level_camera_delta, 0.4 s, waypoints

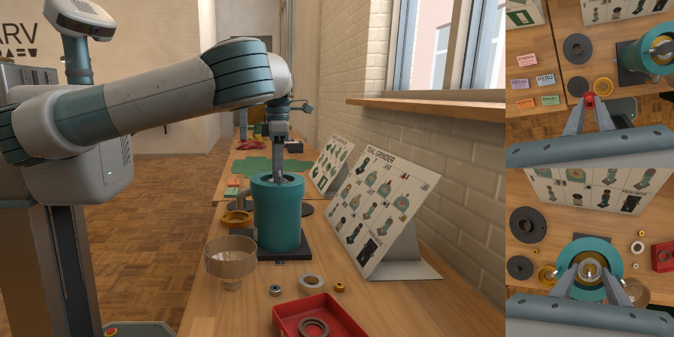R 66 238 830, 0 100 0, 0 0 -100, 57. L -34 149 1081, 0 100 0, 1 0 -100, 24. Base. Camera 449, 0 24 97, 100 2 0

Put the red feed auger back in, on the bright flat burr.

R500500499500500500515 L500500500500500500491 B500500500
